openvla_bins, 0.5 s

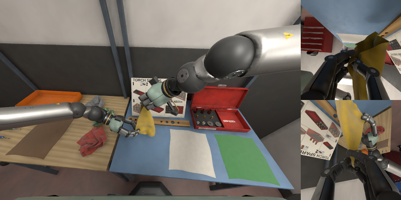R -22 2 439, -54 24 81, -59 57 -57, 0, tips 0 -8 145, 23 -1 145, 0 9 150, -23 -4 145. L -79 172 552, 87 45 19, 21 -69 69, 0, tips 0 6 146, 23 2 144, 0 -8 149, -23 2 144. Base. Head 0 45. Camera 673, 0 -70 -71

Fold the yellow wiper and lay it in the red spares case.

130 130 127 125 135 131 0 128 128 128 128 128 128 128 128 128 128 128 128 126 127 126 129 125 131 0 128 128 128 128 128 128 128 128 128 128 128 128 128 128 128 128 128
